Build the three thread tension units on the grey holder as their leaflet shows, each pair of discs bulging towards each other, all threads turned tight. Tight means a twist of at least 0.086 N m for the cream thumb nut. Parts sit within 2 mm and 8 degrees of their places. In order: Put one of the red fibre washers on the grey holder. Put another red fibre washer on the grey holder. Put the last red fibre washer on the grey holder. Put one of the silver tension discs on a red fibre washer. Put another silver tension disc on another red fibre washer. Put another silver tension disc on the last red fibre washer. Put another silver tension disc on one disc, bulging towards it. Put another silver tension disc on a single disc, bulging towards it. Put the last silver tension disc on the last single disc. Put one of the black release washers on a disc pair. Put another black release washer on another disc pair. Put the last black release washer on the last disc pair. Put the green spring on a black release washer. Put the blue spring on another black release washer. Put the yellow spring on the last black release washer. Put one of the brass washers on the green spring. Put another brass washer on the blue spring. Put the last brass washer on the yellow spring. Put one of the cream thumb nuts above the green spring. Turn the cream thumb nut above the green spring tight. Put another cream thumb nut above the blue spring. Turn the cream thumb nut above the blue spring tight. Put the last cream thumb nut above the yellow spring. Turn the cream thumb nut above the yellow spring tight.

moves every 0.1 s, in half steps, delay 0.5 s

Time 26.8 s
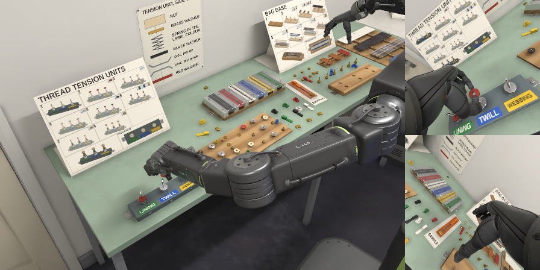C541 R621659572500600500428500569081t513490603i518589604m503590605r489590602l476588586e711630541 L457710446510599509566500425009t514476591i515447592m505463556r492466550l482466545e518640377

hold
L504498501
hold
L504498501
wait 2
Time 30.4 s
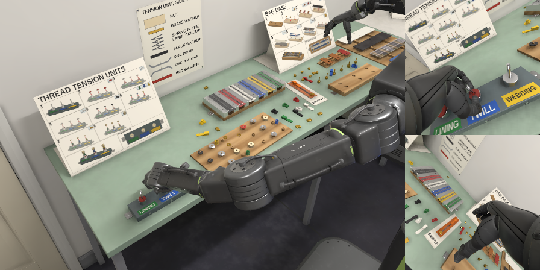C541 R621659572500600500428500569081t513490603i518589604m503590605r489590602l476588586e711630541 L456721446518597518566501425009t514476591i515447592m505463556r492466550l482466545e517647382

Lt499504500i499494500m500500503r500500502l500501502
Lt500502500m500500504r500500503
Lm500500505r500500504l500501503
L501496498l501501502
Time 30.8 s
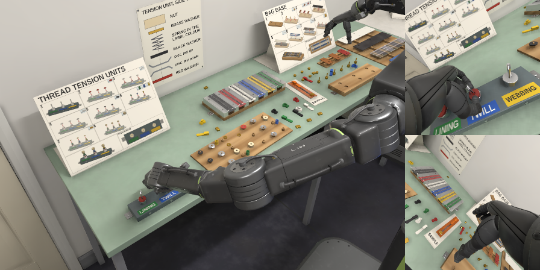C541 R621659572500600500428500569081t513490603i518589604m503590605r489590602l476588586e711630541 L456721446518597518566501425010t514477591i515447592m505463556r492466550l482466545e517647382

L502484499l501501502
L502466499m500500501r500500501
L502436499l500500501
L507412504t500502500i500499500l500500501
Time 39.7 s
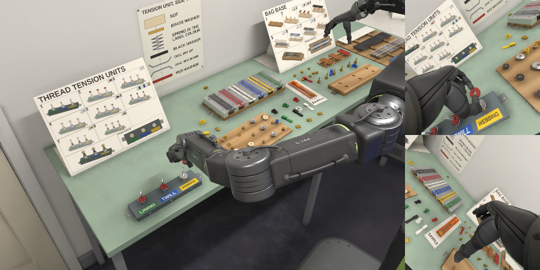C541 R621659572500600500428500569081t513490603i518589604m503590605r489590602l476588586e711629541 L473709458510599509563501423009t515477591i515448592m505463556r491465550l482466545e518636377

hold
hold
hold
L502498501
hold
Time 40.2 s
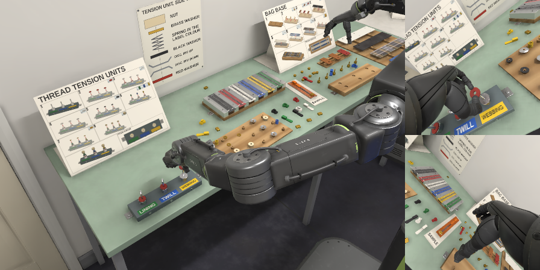C541 R621659572500600500428500569081t513490603i518589604m503590605r489590602l476588586e711629541 L471711457510599508563500423009t515477591i515448592m505463556r491465550l482466545e518637377

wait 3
L504500499
L504502501499500498500
L504504501
L502506501
L502508499
L501508498
L501510498
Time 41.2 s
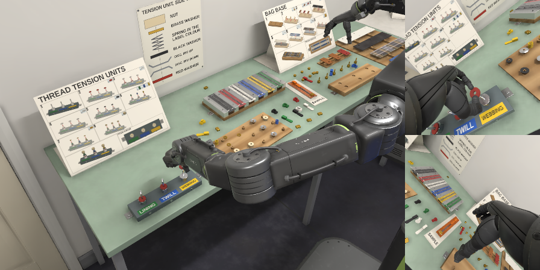C541 R621659572500600500428500569081t513490603i518589604m503590605r489590602l476588586e711629541 L472711457510599508563500423009t515477591i515448592m505463556r491465550l482466545e517637377

L501512498
L502514499
L502514499
L502514499
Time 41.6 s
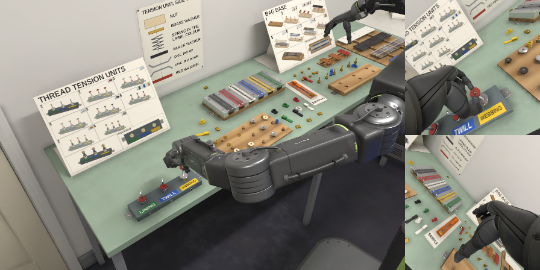C541 R621659572500600500428500569081t513490603i518589604m503590605r489590602l476588586e711629541 L472712457511599508563499423009t515477591i515448592m505463556r491465550l482466545e517637378

L502514499
L502514499
L501516498
L501516498
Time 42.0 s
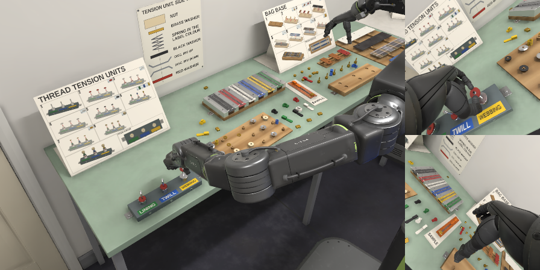C541 R621659572500600500428500569081t513490603i518589604m503590605r489590602l476588586e711629541 L472715457511599508563499423009t515477591i515448592m505463556r491465550l482466545e517638379

L501516498
L502514499
L502514499
L502514499
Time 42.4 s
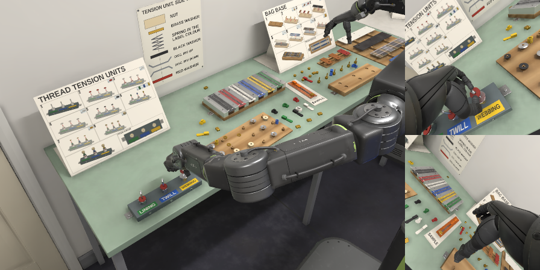C541 R621659572500600500428500569081t513490603i518589604m503590605r489590602l476588586e711629541 L472717457511599508563499423009t515477591i515448592m505463556r491465550l482466545e517639380

L501514498e494502514
L501512498
hold
hold
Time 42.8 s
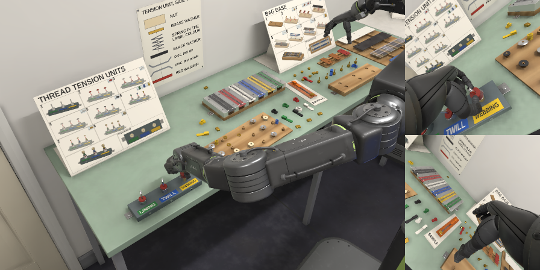C541 R621659572500600500428500569081t513490603i518589604m503590605r489590602l476588586e711629541 L472720457511599508563499423009t515477591i515448592m505463556r491465550l482466545e517640381

L502500499
hold
hold
Lt500499499i500502499
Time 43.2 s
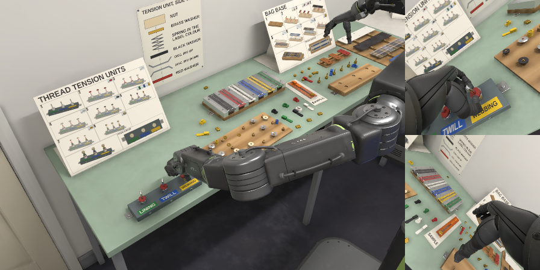C541 R621659572500600500428500569081t513490603i518589604m503590605r489590602l476588586e711630541 L472722457511599508563499423009t515476591i515448592m505463556r491465550l482466545e516640382

Lt500500501i500501500
Lt500501500i500499500
Lt500502500i500498500
Lt500503500i500497500
Lt500504500i500495500m500500501r500500501l500500501
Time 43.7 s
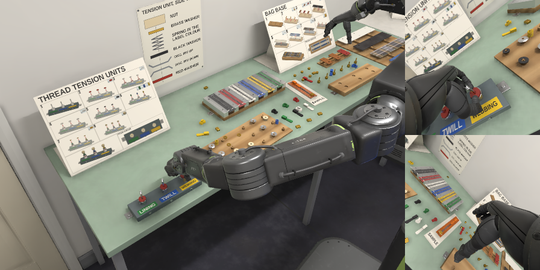C541 R621659572500600500428500569081t513490603i518589604m503590605r489590602l476588586e710630541 L472722457511599508563499423008t515476591i515448592m505463556r491465550l482466545e516640382

Li499495500m500500503r500501502
Lt499501499i499496499m500500505r500502503l500500502
Ll500500502
Lm500500503r500500502
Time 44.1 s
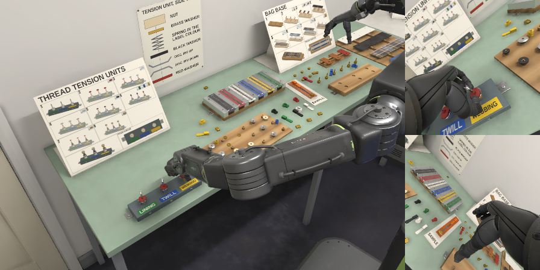C541 R621659572500600500428500569081t513490603i518589604m503590605r489590602l476588586e710630541 L472722457511599508563499423011t514478591i515446592m505463556r491465550l482466545e516640382

L501492498m500500502l500500501
L501478498r500500501l500500501
L502452499r500500502
L502422499
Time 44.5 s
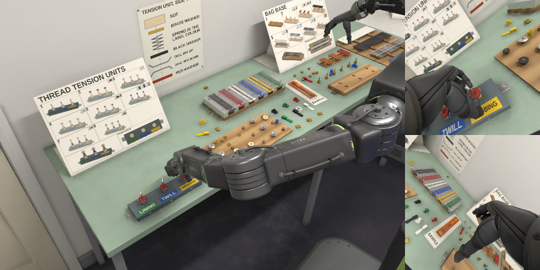C541 R621659572500600500428500569081t513490603i518589604m503590605r489590602l476588586e710630541 L472722457511599508563499423016t514481590i514441592m505464560r491467552l482466547e516640382

L515402510500502500500t500502500i500498500l501500501
L537398529500508500500
L565414552500516500500
L590440574500524500500l500501501e491480521
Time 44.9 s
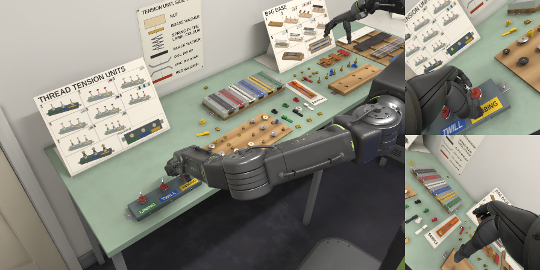C541 R621659572500600500428500569081t513490603i518589604m503590605r489590602l476588586e710630541 L472720457511599508563499423016t514481590i514440591m505464562r491467554l481466548e516639381

L607464590500530500500e486484539
L615478598500532500500e482488555
L620484599500534500500e482492561
L620484599502534499500e482494570
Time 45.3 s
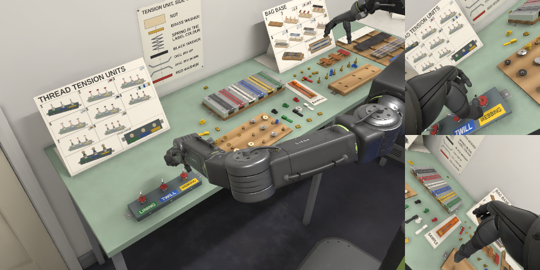C541 R621659572500600500428500569081t513490603i518589604m503590605r489590602l476588586e710630541 L474707460511599508562499422019t514482590i514439591m505464562r491467555l482466549e518635377

L617484596502532499500e484494573
L611486589502528499500e485498577
L594490575502520499500e490496567
L573492558
